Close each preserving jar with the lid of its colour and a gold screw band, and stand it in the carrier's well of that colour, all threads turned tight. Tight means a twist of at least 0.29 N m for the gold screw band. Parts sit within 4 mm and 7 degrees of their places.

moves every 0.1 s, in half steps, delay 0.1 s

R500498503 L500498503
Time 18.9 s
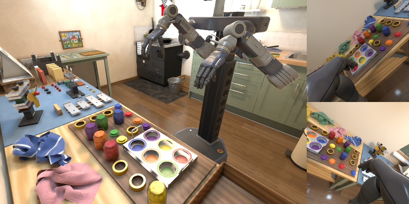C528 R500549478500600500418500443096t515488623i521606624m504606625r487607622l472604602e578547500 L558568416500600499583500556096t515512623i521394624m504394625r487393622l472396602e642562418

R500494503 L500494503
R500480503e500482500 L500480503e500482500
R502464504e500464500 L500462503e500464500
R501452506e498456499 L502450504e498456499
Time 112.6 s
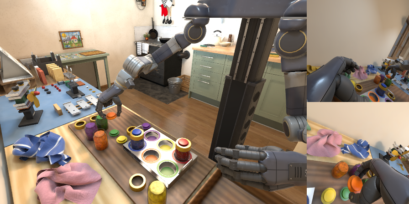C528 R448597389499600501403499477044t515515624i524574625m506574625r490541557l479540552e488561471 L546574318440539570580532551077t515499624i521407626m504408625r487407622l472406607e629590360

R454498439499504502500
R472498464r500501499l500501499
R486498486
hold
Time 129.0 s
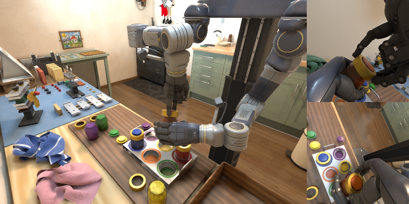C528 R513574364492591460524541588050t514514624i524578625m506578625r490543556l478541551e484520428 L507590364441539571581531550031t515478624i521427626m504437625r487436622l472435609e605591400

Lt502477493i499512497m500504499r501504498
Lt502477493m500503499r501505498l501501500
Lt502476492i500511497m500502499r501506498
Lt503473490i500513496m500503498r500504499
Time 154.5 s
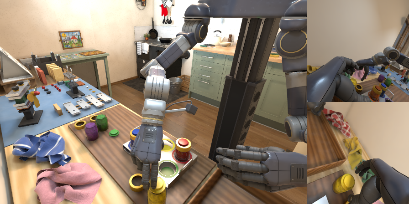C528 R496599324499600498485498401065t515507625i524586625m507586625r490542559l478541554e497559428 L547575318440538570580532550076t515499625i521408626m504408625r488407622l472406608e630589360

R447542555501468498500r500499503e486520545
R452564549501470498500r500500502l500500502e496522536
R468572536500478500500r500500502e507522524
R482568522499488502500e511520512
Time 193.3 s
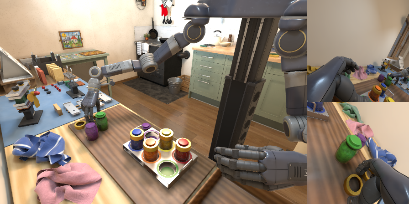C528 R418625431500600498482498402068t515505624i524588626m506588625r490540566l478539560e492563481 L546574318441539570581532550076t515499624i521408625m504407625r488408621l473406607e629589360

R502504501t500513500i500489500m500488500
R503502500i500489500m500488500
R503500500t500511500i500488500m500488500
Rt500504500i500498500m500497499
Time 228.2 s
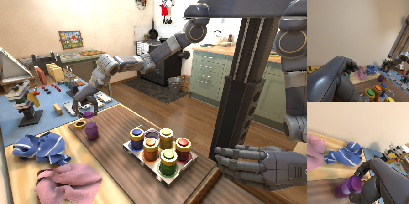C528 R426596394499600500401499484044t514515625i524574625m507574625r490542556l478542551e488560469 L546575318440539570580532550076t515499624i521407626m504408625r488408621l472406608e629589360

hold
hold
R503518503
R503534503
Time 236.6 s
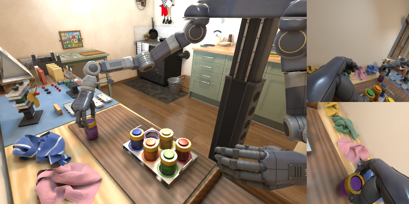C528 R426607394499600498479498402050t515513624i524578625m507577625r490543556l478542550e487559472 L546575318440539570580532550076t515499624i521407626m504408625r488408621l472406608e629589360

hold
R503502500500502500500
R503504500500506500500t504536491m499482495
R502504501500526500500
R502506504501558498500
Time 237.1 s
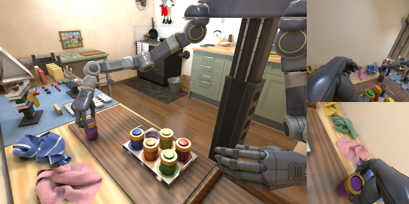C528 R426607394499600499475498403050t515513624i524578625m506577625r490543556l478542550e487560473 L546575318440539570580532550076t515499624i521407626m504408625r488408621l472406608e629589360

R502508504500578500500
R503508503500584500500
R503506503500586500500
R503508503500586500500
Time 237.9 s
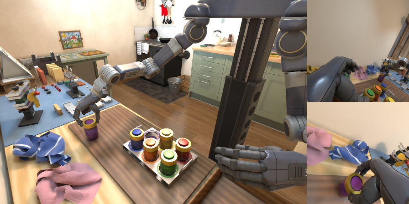C528 R426607395498600499402498482050t515513624i524578625m506577625r490543556l478542550e493567468 L546575318440539570580532550076t515499624i521407626m504408625r488408621l472406608e629589360

R503508503502586501500
R503506503500586500500
R500506503500586500500
R500508503500586500500
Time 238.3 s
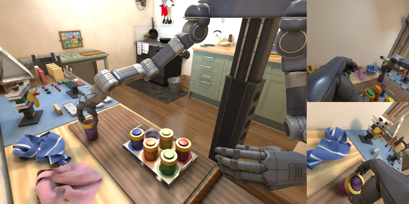C528 R426607395499600500415499552050t515513624i524577625m506577625r490543556l478542550e491562445 L546575318440539570580532550076t515499624i521407626m504408625r488408621l472406608e629589360

R503506503503568500500
R505506504503534500500
hold
hold
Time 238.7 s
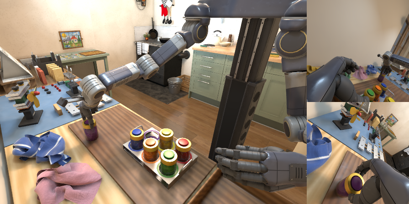C528 R426607394498600502440498580050t515513624i524578625m506577625r490543556l478542550e491556435 L546575318440539570580532550076t515499624i521407626m504408625r488408621l472406608e629589360

hold
R503498503
R506490502500498500500
R513476497500484500500
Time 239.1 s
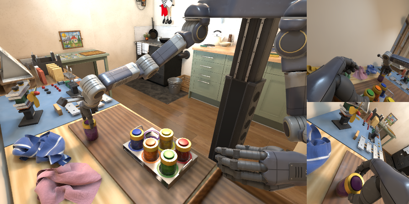C528 R427607394499600502440498580050t516512624i524578625m506577625r490543556l478542550e491556435 L546575318440539570580532550076t515499624i521407626m504408625r488408621l472406608e629590360

R525462492500468500500
R544452484500448500500e497526554
R559448476500430500500e499528564
R565448471500420500500e503526562
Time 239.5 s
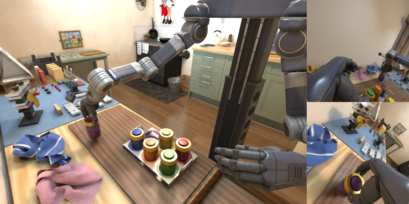C528 R433599391498600502419498558050t516512624i524578625m506577625r490543556l478542550e491562447 L546575318440539570580532550076t515499624i521407626m504408625r488408621l472406608e629590360

R567450469498416499500t502536491i497481496m500483495e504522555
R568452468498416499500e502514551
R568450468500414500500e500506544
R569450469500414500500e497500539
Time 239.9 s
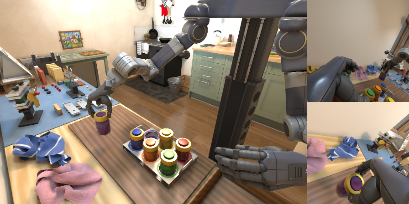C528 R446591385498600500400498506050t516512624i523578625m506577625r490543556l478542550e491566456 L546575318440539570580532550076t515499624i521407626m504408625r488408621l472406608e629590360

R568450470498416499500e495494532
R567448469498416499500e491488524
R567450469498414499500e486482517
R567454469498414499500e484480510
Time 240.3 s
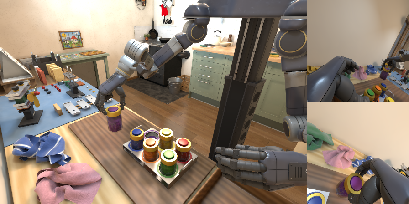C528 R463579377498600499422498437050t516512624i523578625m506577625r490543556l478542550e490564464 L546575318440539570580532550076t515499624i521407626m504408625r488408621l472406608e629589360

R567460469497414500500e486482501
R568470473494414501500e492488501
R569482476493416502500t501536491e497496497
R569490479489416504500e501502496
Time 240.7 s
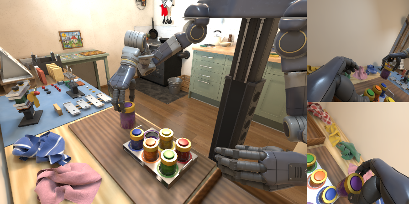C528 R478572371499600497477496403050t516512624i523578625m506577625r490543556l478542550e488561465 L546575318440539570580532550076t515499624i521407626m504408625r488408621l472406608e629589360

R571494480485414506500e502504491
R571496483484414510500e501504486
R571498486484416513500e501502477
R570500487483416517500e500496472
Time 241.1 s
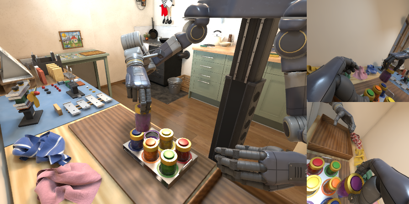C528 R493572366497599485541487410050t516512624i523578625m506577625r490543556l478542550e488562462 L546575318440539570580532550076t515499624i521407626m504408625r488408621l472406608e629590360

R570500487484416520500e498492465 L500500503
R566502489484418523500e493484458 L493502512
R558502493484418526500 L483506524
R541502500487418528500 L466512545
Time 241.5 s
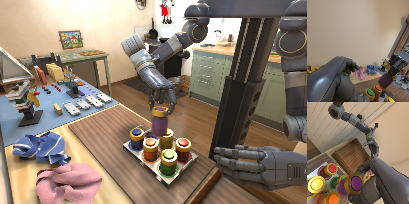C528 R508573362496596471588490454050t516513624i523578625m506577625r490543556l478542550e487559453 L545575319440539570580532550076t515499624i521407626m504408625r488408621l472406608e628590362

R528502507489420532500 L452516562500500500500
R514502511491422534500t500536491 L441520576
R505502512495422535500e486450457 L436522582
R501500508499422536500e488444454 L433524582
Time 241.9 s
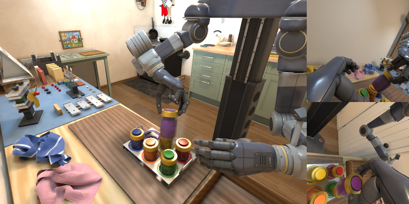C528 R513574363494592461598512514050t515513624i523578625m506577626r490543556l478542550e485550444 L533580333441539571580532550076t515499624i521407626m504408625r488408621l472406608e619594376

R501498506501422537500e488432451 L433524582
R503498503504422537500e488418454 L434524583500502500500
R503498503506424536500e491402457 L436524582t500494500i500503500m500504500r500505500l500504501
R502496501506432533500e498404462 L441522576t500486500i500511500m500512500r500513500l500511502
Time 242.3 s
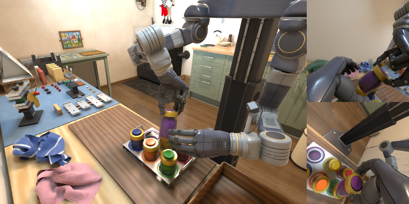C528 R513574364493591458572533561050t514513624i523578625m506577626r490543556l478542550e483539436 L520585349441538571581532550076t515499624i521407626m504408625r488408621l472406608e611593388

R500496503504440529500t503535491m500482495e505424468 L448520566498500499500i500511500m500512500l500511501e479490545
R503498503504456521500 L462514549t500487500i500511500m500512500r500512500l500513500
R503498503503474513500e505468488 L479508529t500490500i500511500m500512500r500496500l500511500
R502498501501488506500 L491504514t500491500i500512500m500512500l500512500
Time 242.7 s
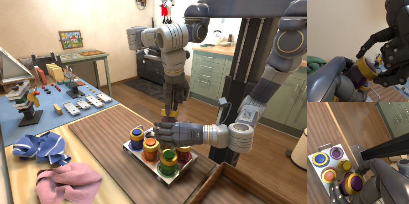C528 R513574364492591459528541587050t514513624i523578625m506578626r490543556l478542550e484521428 L508589364442539571581532549048t515484624i521420626m504422625r488422621l473421609e606591399

Lt500491500i500513500m500512500l500512500
Lt500491500i500499500m500510500l500505500
R502496501 Lt500503500m500505500l500505500
Rt504535492 Lt500497499i500506498m500501499r500501500l500504500
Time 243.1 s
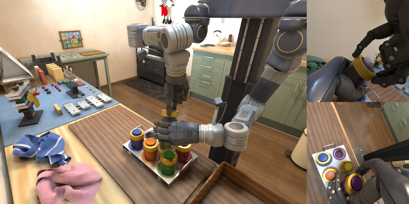C528 R513574364492591459524541588050t514513624i523578625m506578626r490543556l478542550e484520428 L507590364441539571581531549030t515477624i521429626m504435625r488414621l472433609e606591399

Lt501485496i500518496m500502498r500502500
Lt502476494i500520496m500504498r500503500l501502500
Lt502477493i499513497r500504500
L503498503500500500500t502477493i499512498m500503499r500504500l501501500
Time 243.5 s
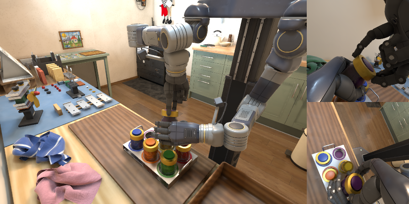C528 R513574364492591459525541588050t514513624i523578625m506578626r490543556l478542550e484520428 L507590364442539571581531549022t516473623i521435624m504438624r488416621l472436609e606591399

Lt502476492i499514497m500503499r500504500
Lt502476492i500515496r500504500l501502500
Lr500504500
Li499515496r500504500
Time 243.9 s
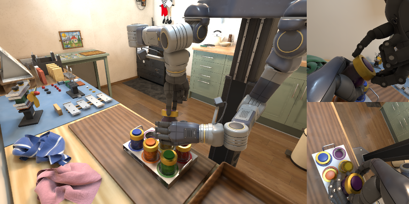C528 R513574364492591459525542588050t514513624i523578625m506577626r490543556l478542550e484520428 L507590364442539571581531550016t515469622i521435624m504442622r488421621l472436610e606591399

Lr500504500l501501499
R500498503500502500500 Lr500504500
R502498501499520492500 Lr500504499
R502498501495540481500 Lr500504499
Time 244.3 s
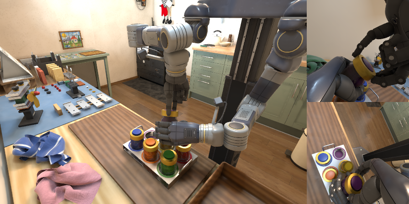C528 R513574364492591459527542587050t514513624i523578625m506577626r490543556l478542550e483521429 L507590364442539571581531550015t515469621i521435623m504442622r488426621l472437609e606591399

R500498503493560471500e483530540
R500498503492576465500t505535491
R500498503492584462500e481544564 Lt503478493r500502500l502501500
R500498503492584460500
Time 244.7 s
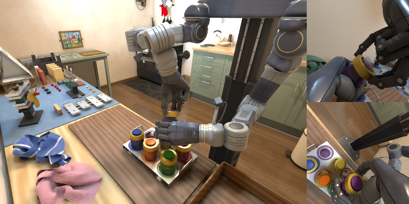C528 R513574364492591458573533560050t514513624i523578625m507578626r490543556l478542550e479529440 L507590364442539571581531549015t515469621i521435623m504442622r488429620l472437609e606591399

R502498501492584460500
R500498500492584460500e497556580 Li499514497r500502500
R499498502490584461500
R500498503490586461500
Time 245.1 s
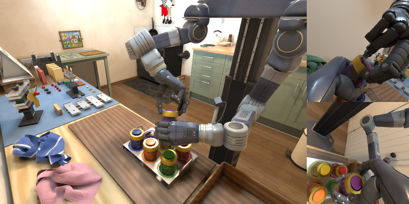C528 R513574363493590458600508501050t515513624i523578625m507578626r490543556l478542550e479542457 L507590365442539571581531549016t515469621i521435623m504442622r488431620l472437609e606591399

R500498503490586461500e520556583 Li500514497r500502500
R500498503490584461500
R502500501492584460500e529544572 L504498498
R502500501492584460500 L504498498r500502500
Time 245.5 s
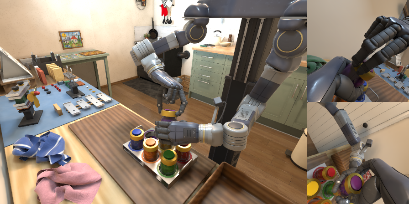C528 R513574363493590457583482448050t515513624i523578625m507578626r490543556l478542550e482551470 L507590365442539571581531549016t515469621i521435624m504442622r488433620l472437609e606591399

R502500501492582462500
R503500503492578465500e559580520
R504498501492578465500
R503496500492580462500 Lr500502500
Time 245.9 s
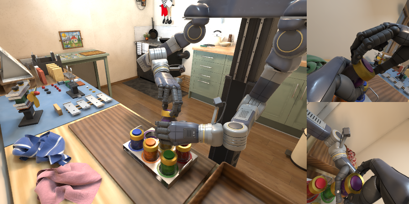C528 R513574364492589456530460413050t516513624i523578625m507577626r490543556l478542550e492564480 L507590365442539571581531549016t515469622i521435624m504442622r488435620l472437609e606591399

R503496500492582462500
R503498500492582462500
R502498501493584461500
R503500503493584461500e539520424 Lt504478494r500502500l502502499
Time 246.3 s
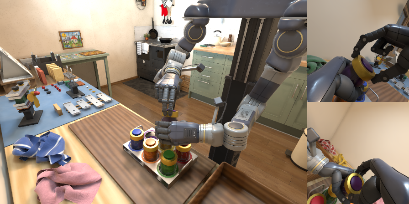C528 R513574363491589455464456418050t516513624i523578625m507577626r490543556l478542550e516586471 L507590365442539571581531550016t515469622i521435624m504442622r488436621l472437609e606591399

R503500503494574467500
R502498501494562472500
R502496501496538483500
R504496501499514494500
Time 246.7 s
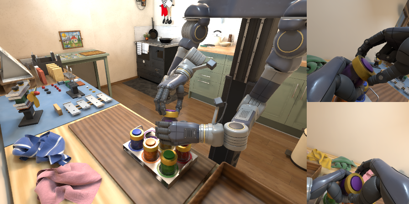C528 R513574363490589456414470458050t516513624i523578625m507577626r490543556l478542550e520587454 L507590364441539571581531550017t515470622i521435624m504442622r488437621l472438608e606591399

hold
R503498503500500500500
R502498501 Lt503477493r500502499
Rt502532493i499483496m499484495
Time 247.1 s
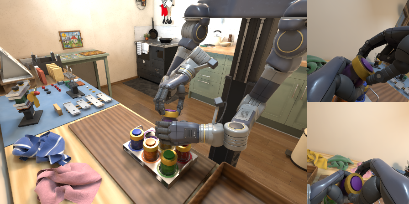C528 R513574364490589456413471461050t516513624i523578625m507577626r490543556l478542550e520587453 L507590365442539571581531549017t515470622i521435624m504442622r488437621l472438608e606591399

R502500501500502500500t501515498i500492499m500492498
R502500501501504498500t500499500i500501500m500501500
Rt500498500i499502500m500502500
Rt500498500i499503500m500503500
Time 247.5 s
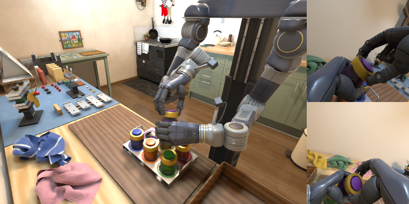C528 R513575363489590457412472462053t515510624i524579625m507578626r490543556l478542550e519587452 L507590364442539571581531549017t515470622i521435624m504442622r488438620l472438608e606591399

Rt501497500i500504500m500504500
R503498503500498500500t500493500i500509500m500508500r500499502l500499501
R503498503499490504500t500495500i500506500r500498506l500498505
R502500501501478511500t499498500r500498504l500498504
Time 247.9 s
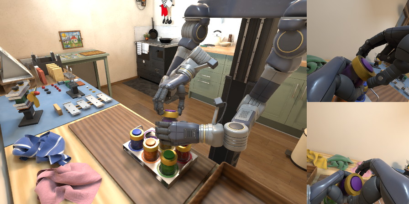C528 R513574363490590457414470459067t515505624i523587625m506586626r490542558l478541552e520587453 L507590364441539571581531550017t515470622i521435624m504442622r488438620l472438608e606591399

R502500501505458519500t500502500r500497504l501499506e505508551
R502498501507436529500r500498504
R502498501506420536500l501500504e493498575
R503498500505412541500t500501500l500500502 Li499513498r500502500
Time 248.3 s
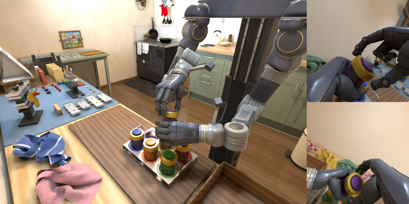C528 R513575363491590457448459425066t515506624i523587625m506587626r490539563l479539558e520588466 L507590364441539571581531550017t515470622i521435624m504442622r488438620l472438608e606591399

R503498500507412542500r500500502e409442567
R503500500507416539500l500500501
R502502501508420538500r500501501 Lt504478494r500503499
R502500501508422535500r500501501
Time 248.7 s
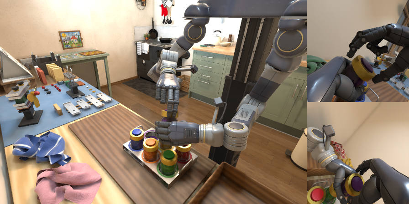C528 R513575363491589456508457410066t515506624i523587625m506587626r490539565l478539559e504577476 L507590364441539571581531550018t515470622i521433625m504442622r488438620l472438608e606591399

R502498501508424535500e412390497
R500496500506422536500
R503496497508418538500
R504496498508414540500
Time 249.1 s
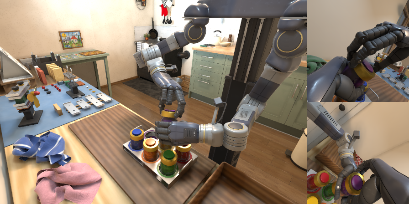C528 R513575363492590457567473431066t515506624i523587625m506587626r490540566l479539560e485554477 L507590365441539571581531550018t516471622i521433625m504442622r488439620l472438608e606591399

R506496499507408542500
R506498499509404543500
R506498499510404544500e485436405
R506498499509406546500
